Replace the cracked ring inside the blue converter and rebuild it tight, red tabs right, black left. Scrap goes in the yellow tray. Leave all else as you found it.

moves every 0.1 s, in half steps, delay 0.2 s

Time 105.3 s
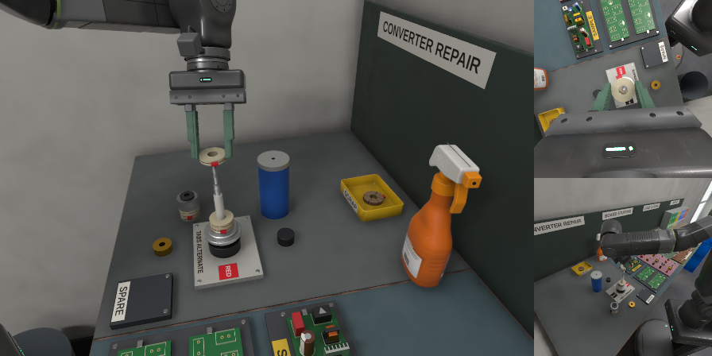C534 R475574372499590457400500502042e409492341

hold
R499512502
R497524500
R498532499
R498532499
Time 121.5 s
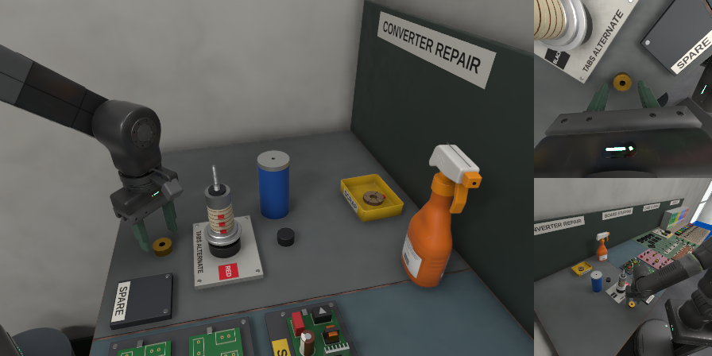C534 R444619375500600500442500419053e400489337

R498526499
R498514499
R498504499
hold
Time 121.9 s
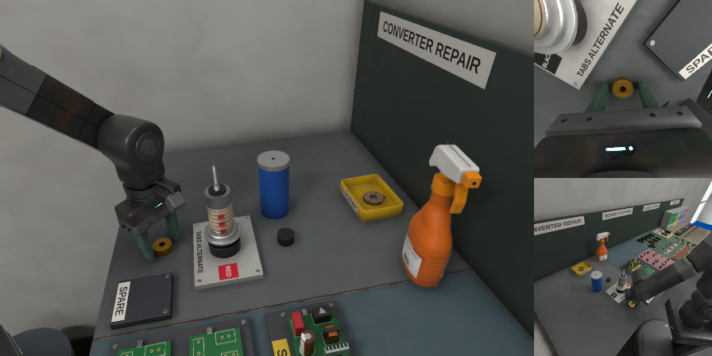C534 R444626376500600500442500419053e403491342

hold
R498498499500500500460
R498498499500500500460
R498498499500500500460
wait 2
R501500498500500500463
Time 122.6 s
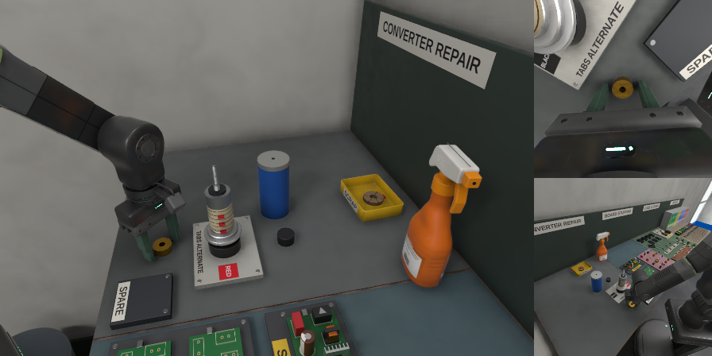C534 R444626376500600500442500419053e403491342

hold
R498500499
hold
hold
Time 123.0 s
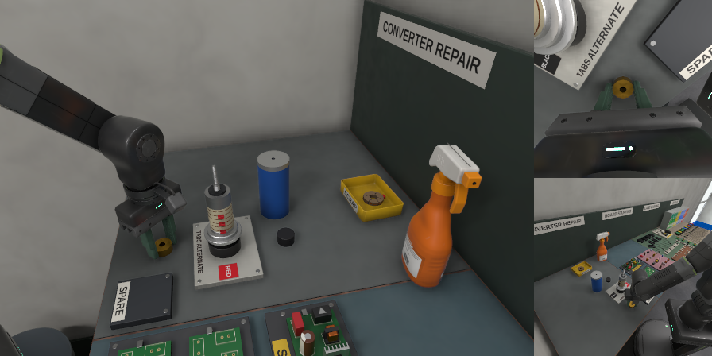C534 R444626376500600500442500419036e403491342

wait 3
R498482499
R498458499500498500500
R500432500501484498500
R501412498500468500500
R504400498500458500500
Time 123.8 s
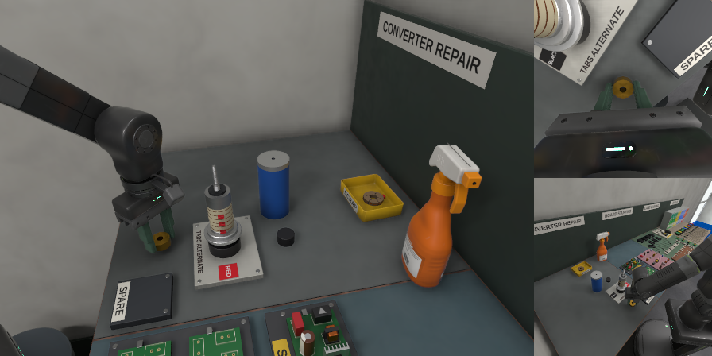C534 R444620376500600500443500418036e401489339

R510398498500452500500
R524400497500448500500
R538404496500446500500
R554412496500444500500
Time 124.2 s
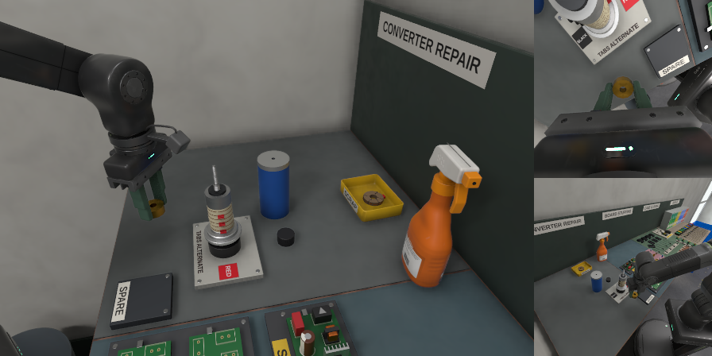C534 R446599375500600500473500404036e393485326

R565420495500444500500
R575426496499444502500
R578434496498446499500
R578452496498452499500
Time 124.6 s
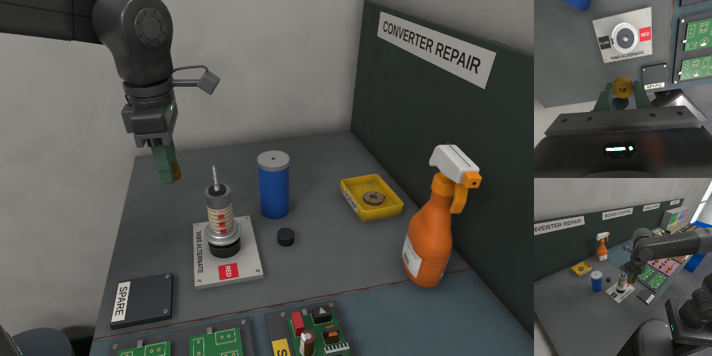C534 R458580375500600500515500401036e392484321

R571474495500458500500
R545506497500470500500
R515526497501482498500
R500522497
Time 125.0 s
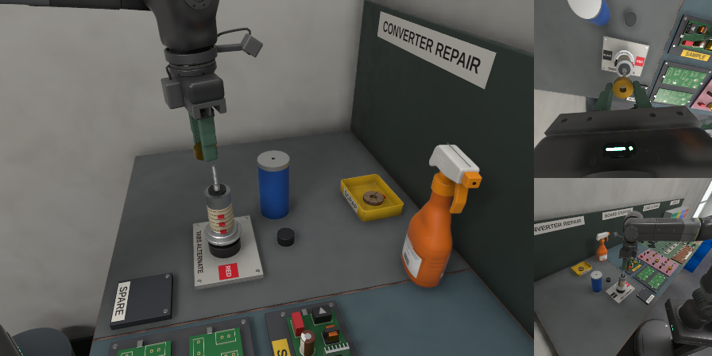C534 R474572374500600500547500412036e399485325

hold
R497500500500500500500
R497498500
R498500499
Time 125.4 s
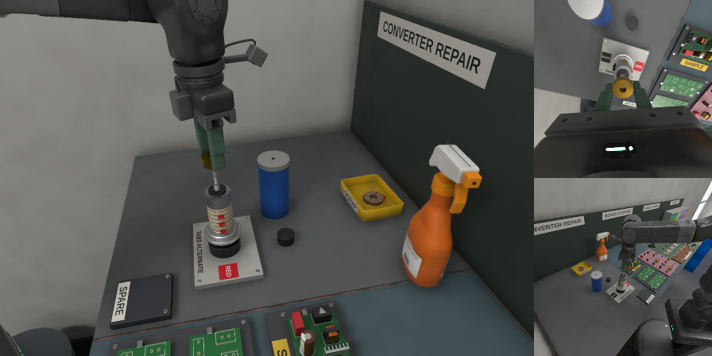C534 R475576374500600500551500414036e401486326

R498510499
R498524499
R498530499
R498530499
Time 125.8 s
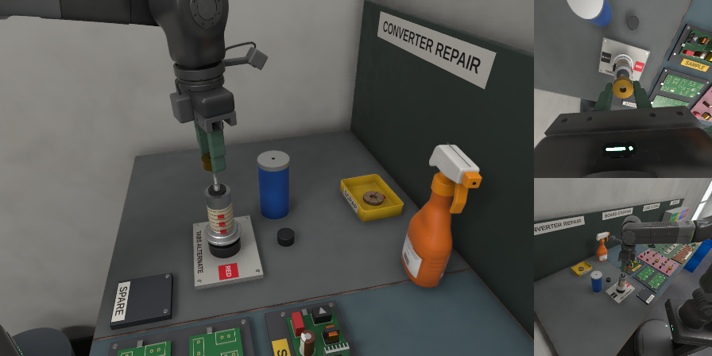C534 R475577374500600500551500414036e402486326

R498530499
R498528499
R498522499
R497516500
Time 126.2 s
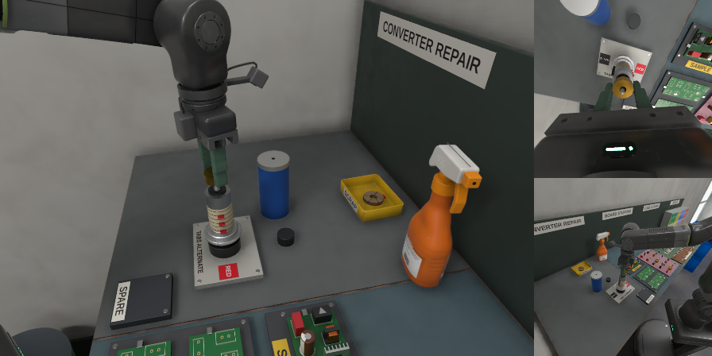C534 R475584374500600500551500414036e404487328

hold
hold
R498500499500546500500
R498500499500592500500
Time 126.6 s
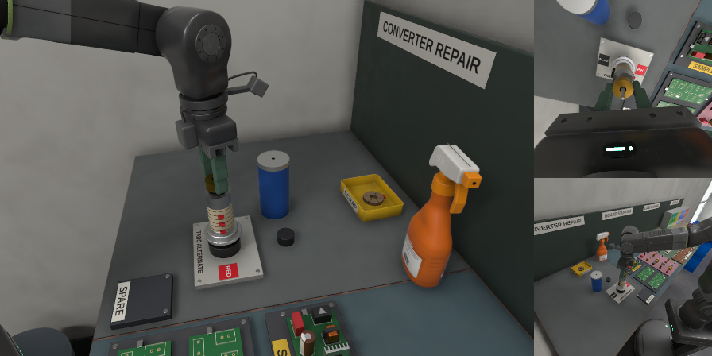C534 R475587374500600500551500414036e405487329

R498500499500610500500
R498500499500610500500
R498500499500612500500
R498500499500612500500
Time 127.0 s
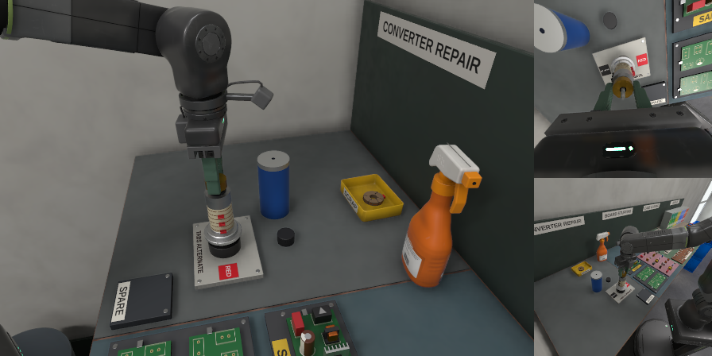C534 R475587374500600500490500401036e405487329

R498500499500612500500
R498500499500612500500
R498500499500612500500
R498500499500612500500
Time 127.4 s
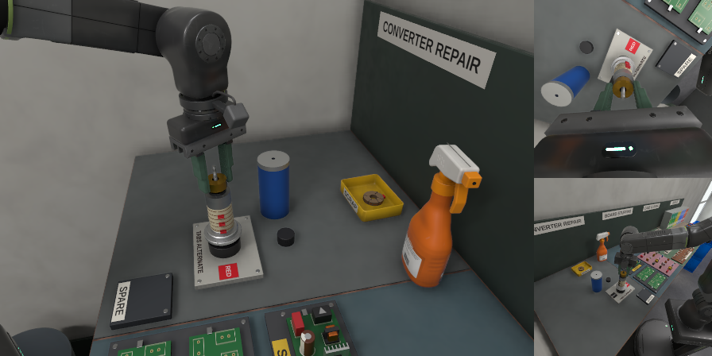C534 R475587374500600500419500441036e405487329

R498500499500612500500
R498502499500612500500
R498502499500612500500
R498502499500610500500
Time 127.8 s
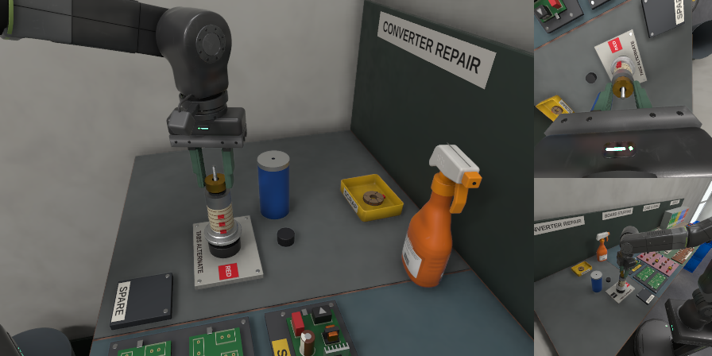C534 R475587374500600500402500520036e405488329

R498502499500610500500
R498502499500612500500
R498502499500612500500
R498500499500612500500
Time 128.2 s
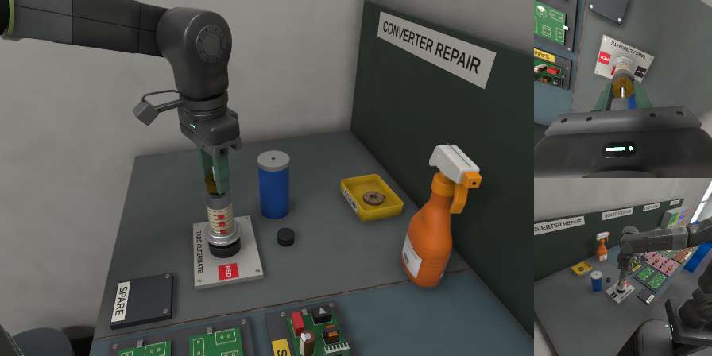C534 R475587374500600500458500591036e405488330

R498500499500612500500
R498500499500612500500
R498500499500612500500
R498500499500612500500
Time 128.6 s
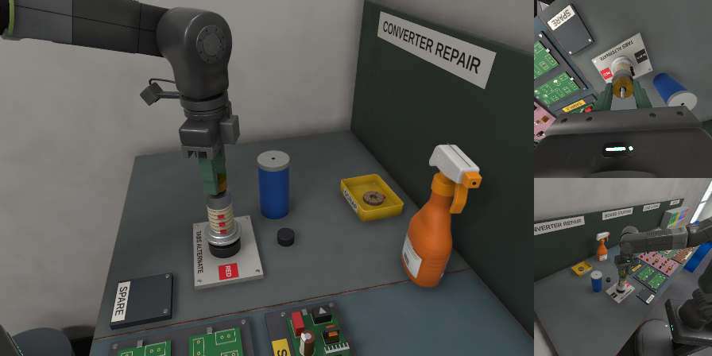C534 R475587374500600500529500596036e405488329

R498500499500612500500
R498500499500612500500
R498500499500612500500
R498500499500612500500
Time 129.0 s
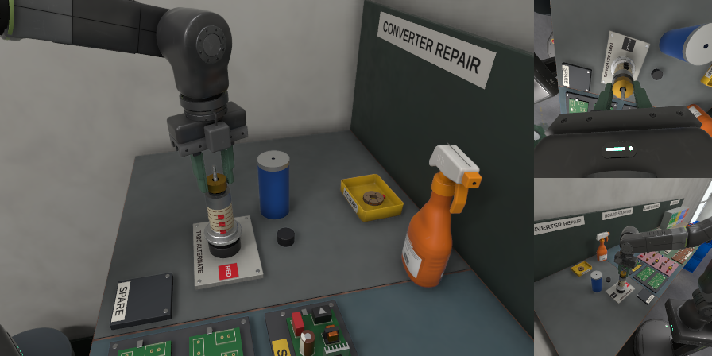C534 R475588374500600500591500542036e405488329

R498500499500612500500
R498500499500604500500
R498500499500564500500
R498500499500524500500
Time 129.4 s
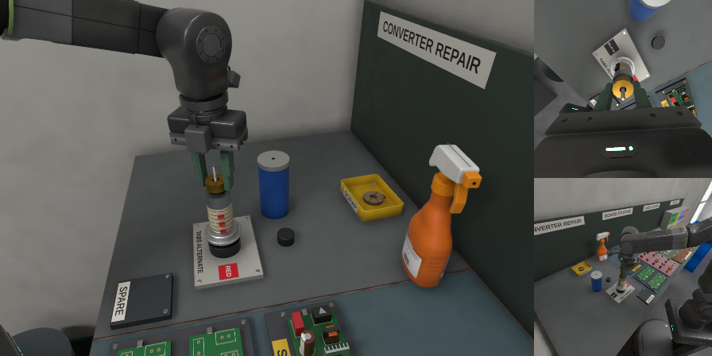C534 R475588374500600500592500462036e405488329

hold
hold
R498502499500498500510
hold
R498502499500500500500
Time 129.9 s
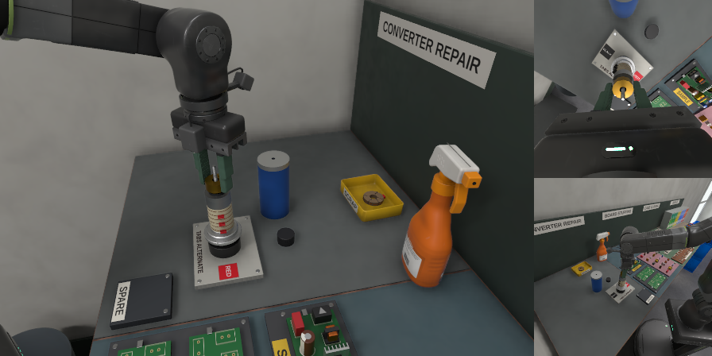C534 R475588374500600500583500445036e405488329

hold
hold
R498498499
R498498499500492500500
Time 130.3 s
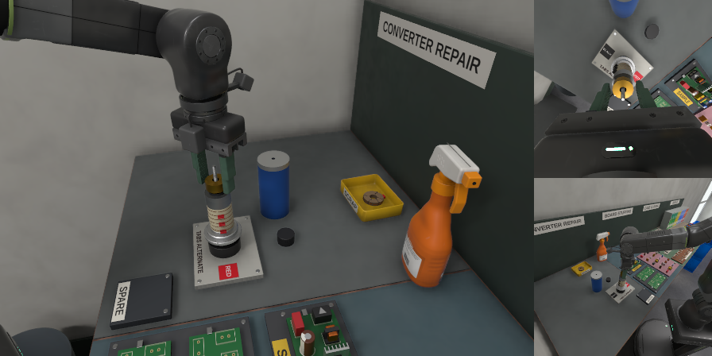C534 R475588374500600500583500445046e405488330

R498498499500456500500
R498498499500418500500
R498498499500400500500
R498498499500398500500
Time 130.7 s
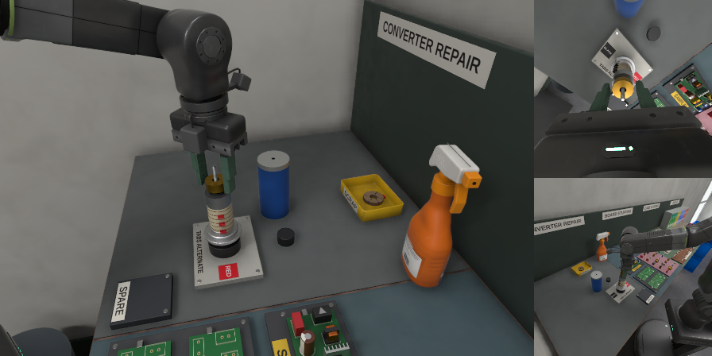C534 R475588374500600500590500457046e405488330

R498498499500396500500
R498498499500396500500
R498498499500396500500
R498498499500396500500
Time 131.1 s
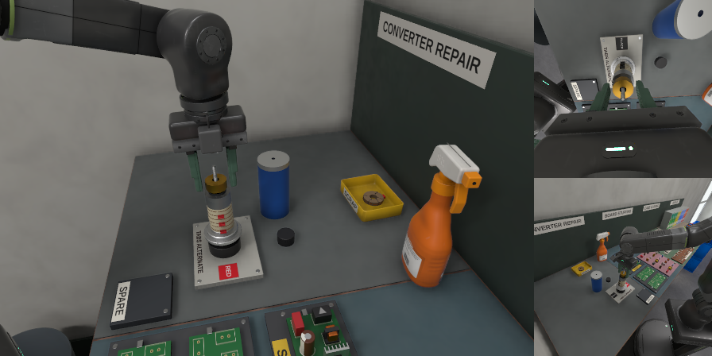C534 R475588374500600500595500531046e405488330

R498498499500396500500
R498498499500396500500
R498500499500396500500
R498500499500396500500
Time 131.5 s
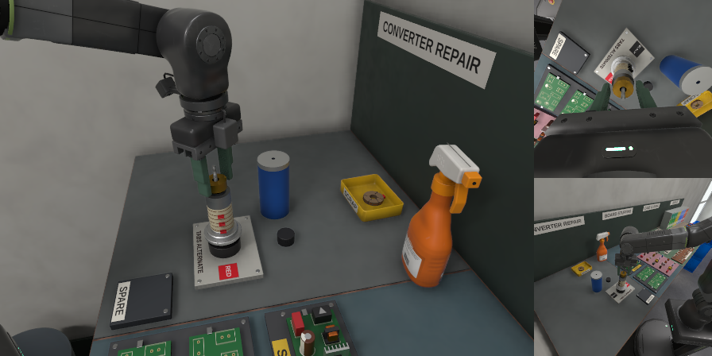C534 R475588374500600500546500589046e405488329

R498498499500396500500
R498498499500396500500
R498498499500396500500
R498500499500396500500
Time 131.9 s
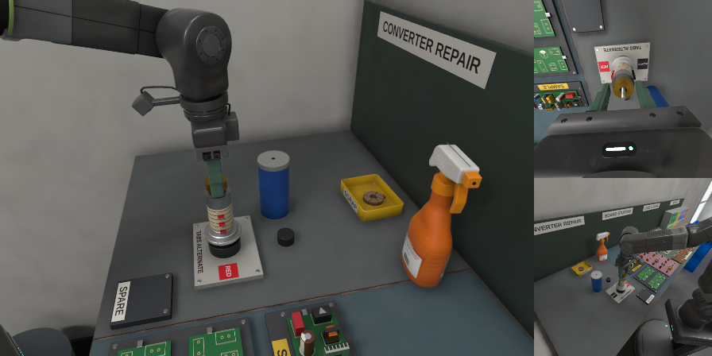C534 R475588374500600500470500596046e405488329

R498498499500396500500
R498498499500396500500
R497498500500396500500
R497500500500396500500
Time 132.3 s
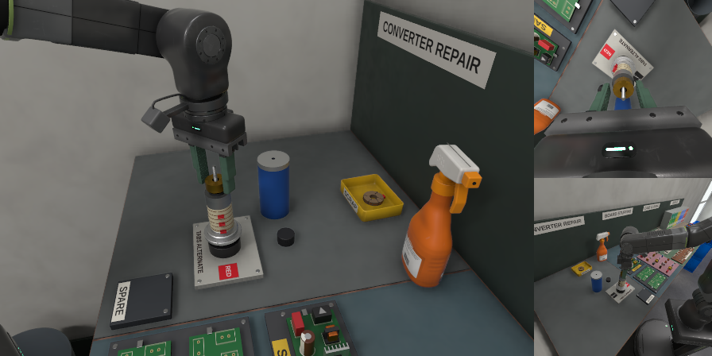C534 R475588374500600500412500547046e405488329

R498500499500396500500
R498500499500396500500
R498498499500396500500
R498498499500396500500
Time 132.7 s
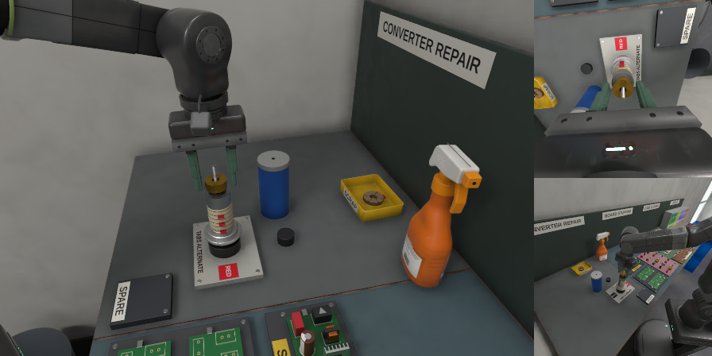C534 R475588374500600500404500472046e405488329

R498498499500396500500
R498500499500398500500
R498500499501398498500
R497498497501396498500
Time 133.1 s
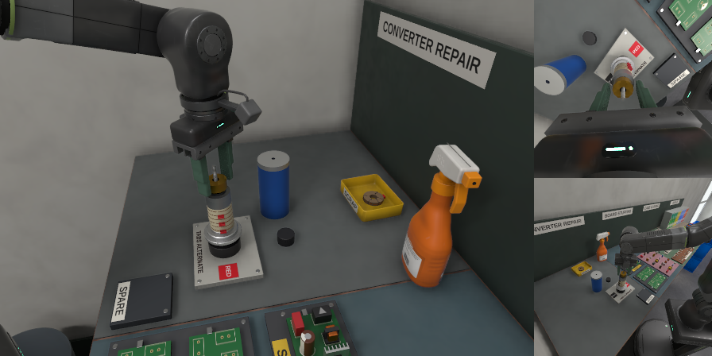C534 R475588374500600500452500412046e405488330

R497498497500396500500
R498498499500402500500
R500498500500438500500
hold
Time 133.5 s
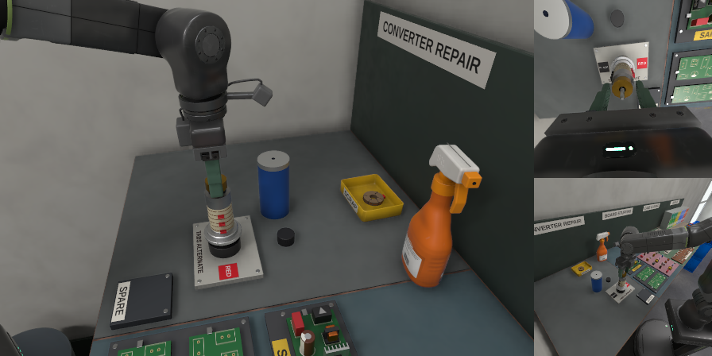C534 R475588374500600500526500404046e405487329

hold
R498500499500500500460
R498500499500500500460
R498500499500500500460
hold
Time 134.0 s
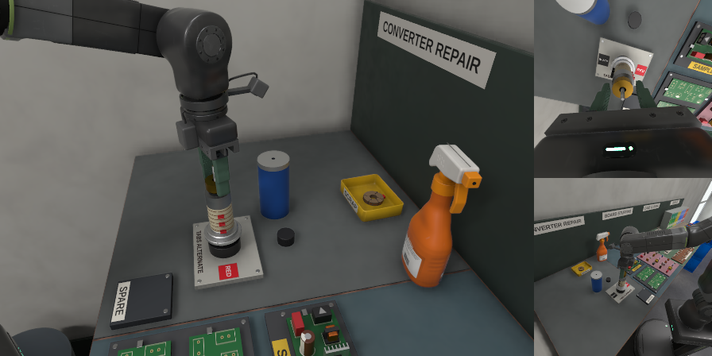C534 R475588374500600500552500414046e405488329

hold
R497498497500500500464
R497498497500508500500
R498498499500544500500
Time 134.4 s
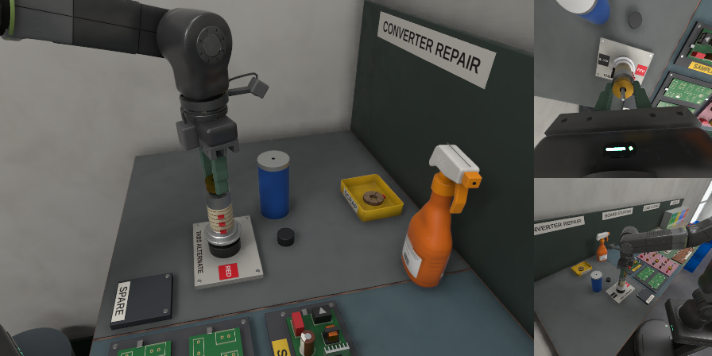C534 R475588374500600500552500414036e405488330

R498498499500582500500
R498498499500600500500
R498498499500604500500
R498498499500604500500
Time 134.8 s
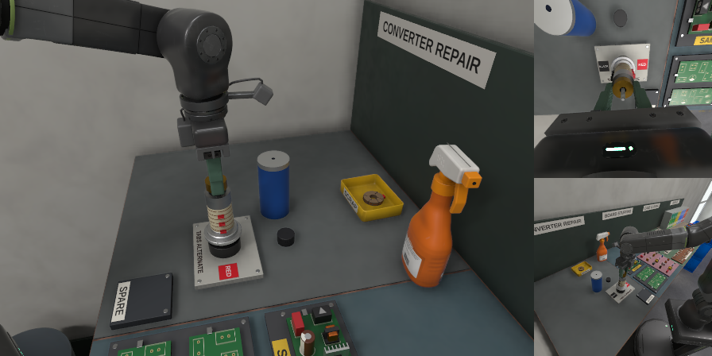C534 R475588374500600500513500401036e405488330

R498498499500604500500
R498498499500604500500
R498498499500604500500
R498498499498604499500
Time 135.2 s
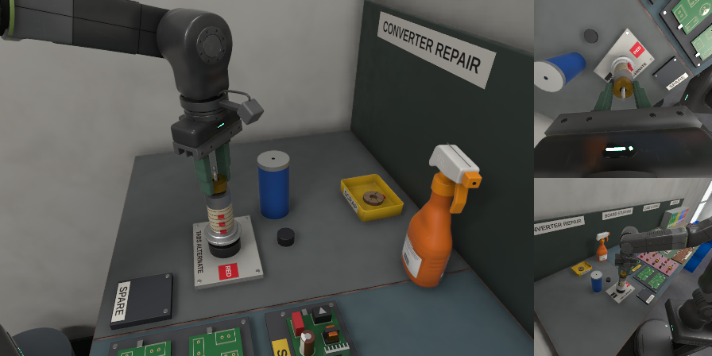C534 R475588374500600500440500420036e405488330

R498498499500604500500
R498498499500604500500
R498498499500604500500
R498498499500604500500
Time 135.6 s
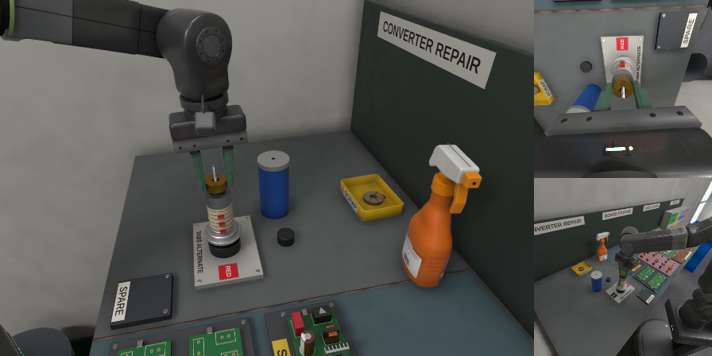C534 R475588374500600500400500495035e405488330

R498498499500604500500
R498498499500604500500
R498498499500604500500
R498498499500604500500
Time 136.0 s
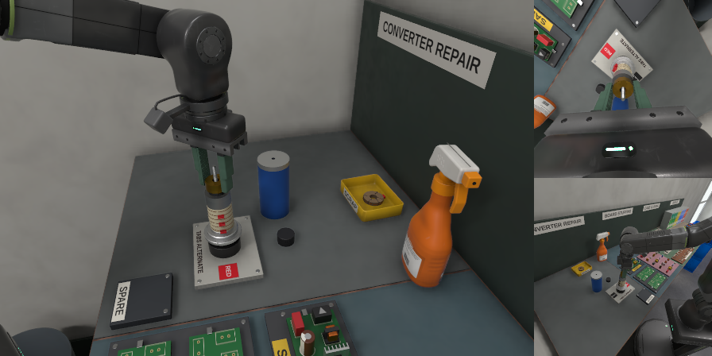C534 R475588374500600500425500566035e405488330

R498498499500604500500
R498498499500604500500
R498498499500604500500
R498498499500604500500
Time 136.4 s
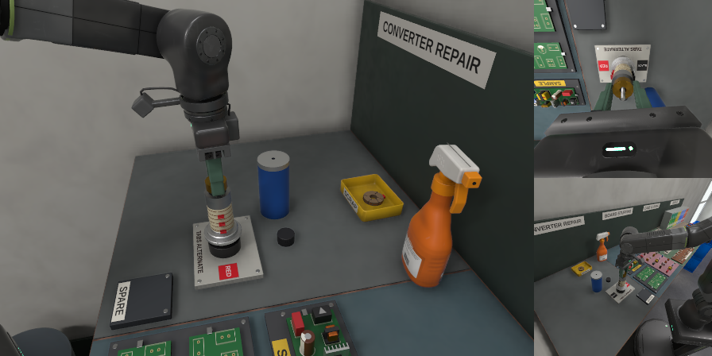C534 R475588374500600500484500599035e405488330

R498498499500604500500
R498498499500604500500
R498498499500606500500
R498498499500606500500
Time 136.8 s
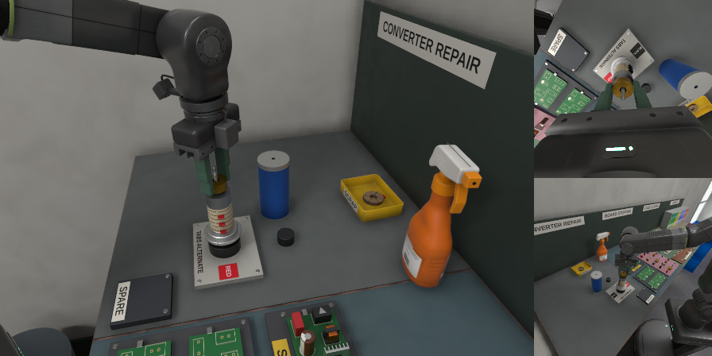C534 R475588374500600500565500576035e405488329

R498498499500604500500
R498498499500604500500
R498498499500604500500
R498498499500604500500
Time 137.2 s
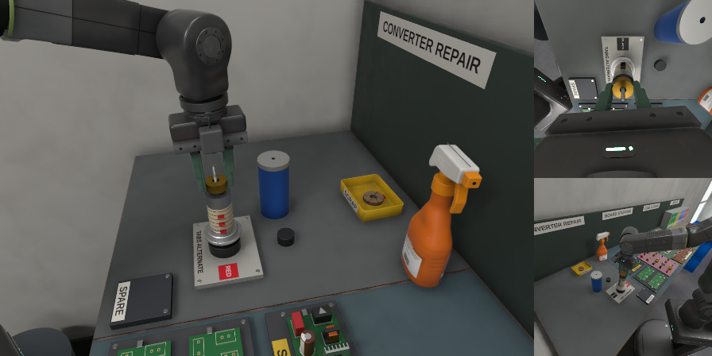C534 R475588374500600500598500517035e405488329

R498498499500596500500
R497498497500560500500
R497498497500522500500
hold
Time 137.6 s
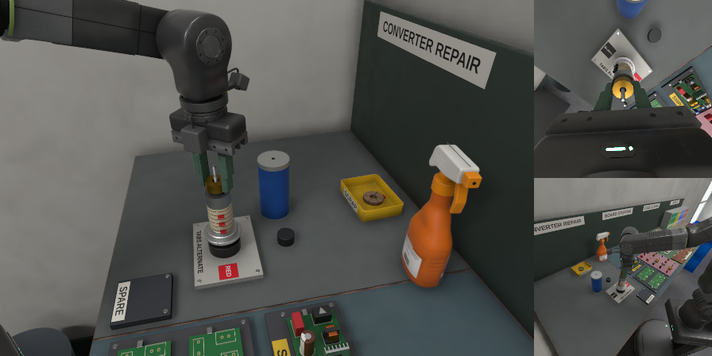C534 R475588374500600500586500449035e405488330

hold
R498498499500500500510
hold
hold
hold
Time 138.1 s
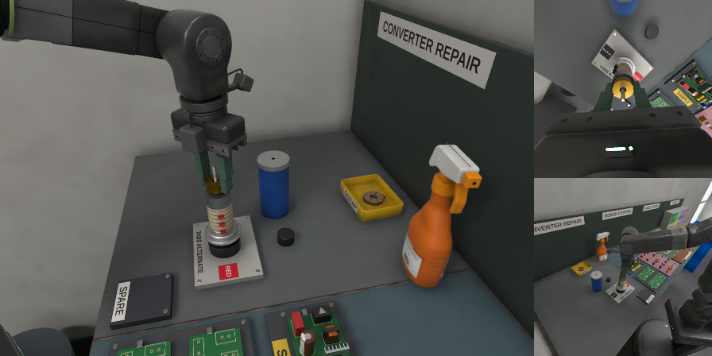C534 R475588374500600500583500445035e405488330

R498498499500492500500
R498498499500454500500
R498500499500412500500
R498500499500392500500
